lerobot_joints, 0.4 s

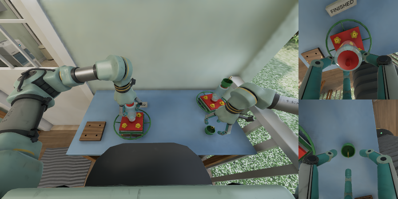R joints 90 75 -104 125 -126 94 75, 361 -367 94, 0 0 -100, -63 78 0, 65, tips 0 -40 147, 35 20 147, -35 20 147. L joints 84 30 -78 120 134 -125 -125, 403 99 182, 0 0 -100, 19 -98 0, 43, tips 0 38 147, 15 -23 143, -16 -15 143. Torso joints 374. Base. Camera 103 -1 606, 66 -1 -75, -1 -100 0
{"right_j1.pos": 89.8, "right_j2.pos": 74.6, "right_j3.pos": -103.9, "right_j4.pos": 125.2, "right_j5.pos": -126.4, "right_j6.pos": 93.8, "right_j7.pos": 74.6, "right_grip.pos": 46, "right_thumb_x.pos": 0.0, "right_thumb_y.pos": -40.3, "right_thumb_z.pos": 146.8, "right_index_x.pos": 34.9, "right_index_y.pos": 20.4, "right_index_z.pos": 146.6, "right_middle_x.pos": -35.1, "right_middle_y.pos": 20.4, "right_middle_z.pos": 146.7, "left_j1.pos": 84.3, "left_j2.pos": 29.7, "left_j3.pos": -78.4, "left_j4.pos": 120.4, "left_j5.pos": 133.7, "left_j6.pos": -124.6, "left_j7.pos": -125.2, "left_grip.pos": 30, "left_thumb_x.pos": 0.0, "left_thumb_y.pos": 37.9, "left_thumb_z.pos": 147.1, "left_index_x.pos": 15.0, "left_index_y.pos": -23.3, "left_index_z.pos": 143.0, "left_middle_x.pos": -16.2, "left_middle_y.pos": -15.5, "left_middle_z.pos": 143.0, "t1.pos": 374.3, "forward.pos": 0.0, "left.pos": 0.0, "turn_left.pos": 0.0}

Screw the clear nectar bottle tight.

{"right_j1.pos": 90.3, "right_j2.pos": 74.6, "right_j3.pos": -103.7, "right_j4.pos": 125.1, "right_j5.pos": -126.1, "right_j6.pos": 94.4, "right_j7.pos": 74.2, "right_grip.pos": 46, "right_thumb_x.pos": 0.0, "right_thumb_y.pos": -40.7, "right_thumb_z.pos": 146.9, "right_index_x.pos": 35.2, "right_index_y.pos": 20.1, "right_index_z.pos": 146.6, "right_middle_x.pos": -35.4, "right_middle_y.pos": 20.6, "right_middle_z.pos": 146.7, "left_j1.pos": 80.4, "left_j2.pos": 28.5, "left_j3.pos": -73.0, "left_j4.pos": 120.2, "left_j5.pos": 137.6, "left_j6.pos": -132.8, "left_j7.pos": -147.0, "left_grip.pos": 12, "left_thumb_x.pos": 0.0, "left_thumb_y.pos": 19.3, "left_thumb_z.pos": 141.7, "left_index_x.pos": 13.0, "left_index_y.pos": -7.3, "left_index_z.pos": 141.0, "left_middle_x.pos": -13.7, "left_middle_y.pos": -8.2, "left_middle_z.pos": 140.7, "t1.pos": 370.1, "forward.pos": 0.2, "left.pos": -0.1, "turn_left.pos": 0.0}
